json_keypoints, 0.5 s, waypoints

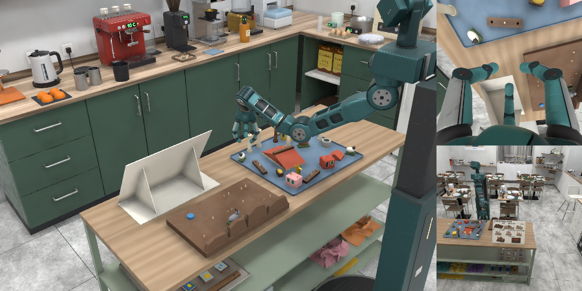R 605 174 198, 1 2 -100, -70 72 1, 45, tips 0 -31 152, 27 15 153, -26 15 153. Base. Camera -636 1324 1111, 68 -54 -49, -64 -77 -4
{"arm": {"points": [603.3, 171.2, 318.1, 627.3, 150.9, 197.8, 582.2, 197.2, 198.4], "thumb": [0.0, -30.9, 152.3], "index": [26.5, 15.3, 152.9], "middle": [-26.2, 15.2, 152.8]}, "base": [0.0, 0.0, 0.000]}

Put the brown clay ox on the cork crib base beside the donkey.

{"arm": {"points": [629.2, -21.4, 315.3, 648.8, -53.2, 196.8, 624.0, 6.1, 194.2], "thumb": [0.0, -31.0, 152.3], "index": [26.3, 14.6, 152.8], "middle": [-26.6, 14.8, 152.7]}}
